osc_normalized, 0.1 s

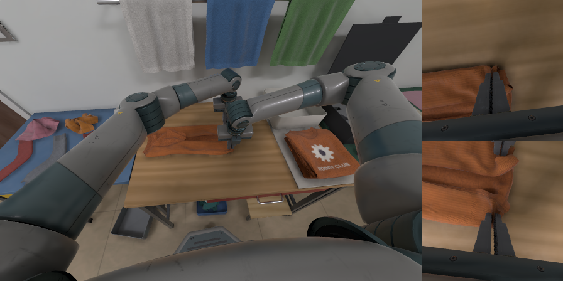R 517 -172 37, 23 -5 -97, -10 -100 3, 6. L 657 -182 35, 5 -3 -100, -10 -99 3, 2. Base. Camera 131 -15 605, 60 -10 -79, -17 -99 0

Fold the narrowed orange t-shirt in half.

[0.003, 0.030, 0.051, -0.020, 0.004, 0.000, 1.00, 0.004, 0.030, 0.051, -0.015, 0.001, 0.000, 1.00, 0.000, 0.000, 0.000]
